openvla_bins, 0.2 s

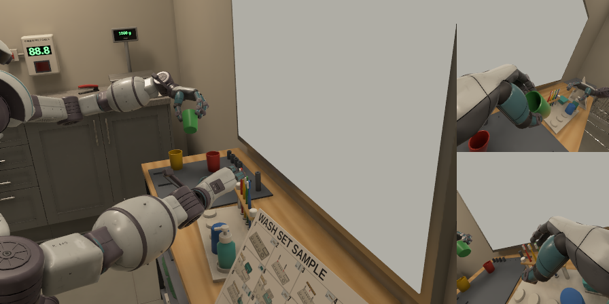R -33 92 1287, -7 10 99, 90 -43 10, 78, tips 21 8 154, 34 107 155, 9 107 154. L -151 -147 1677, 9 84 -53, -94 24 22, 53, tips 21 -20 153, 34 -93 154, 9 -93 154. Base. Camera 762, -5 -93 -36

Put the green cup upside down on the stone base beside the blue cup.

120 118 131 147 135 130 168 128 128 128 128 128 128 128 128 128 134 141 97 115 129 120 81 128 128 128 128 128 128 128 128 128 128 128 128
